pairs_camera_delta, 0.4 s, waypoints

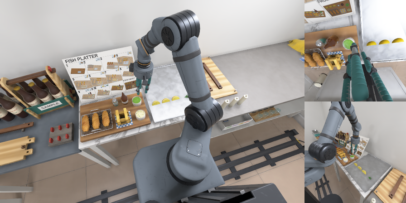R -66 -69 835, -12 58 81, 63 -58 51, 42. Base. Camera 801, 0 -55 -84

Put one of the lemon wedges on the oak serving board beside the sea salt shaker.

position x=+32 y=-1 z=+11 rotation rx=-2.9 ry=-13.1 rz=-22.9
